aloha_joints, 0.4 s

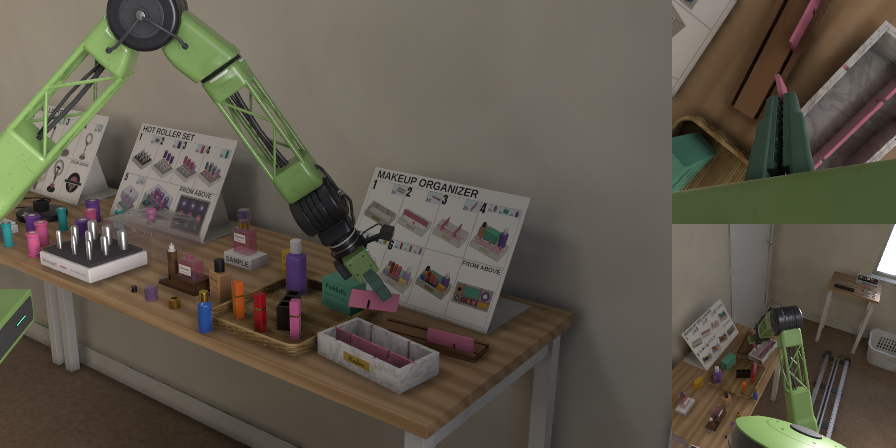R joints 1 39 107 -86 -5 -101, 964 12 104, 56 8 -82, 13 -99 -1, 3. Torso joints 552. Base. Camera 832 -1494 745, 2 95 -31, 100 -2 0
[0.011, 0.684, 1.863, -1.494, -0.088, -1.764, 0.03, 0.552, 0.000, 0.000, 0.000]

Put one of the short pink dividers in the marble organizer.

[0.030, 0.679, 1.871, -1.576, -0.156, -1.757, 0.00, 0.552, 0.000, 0.000, 0.000]
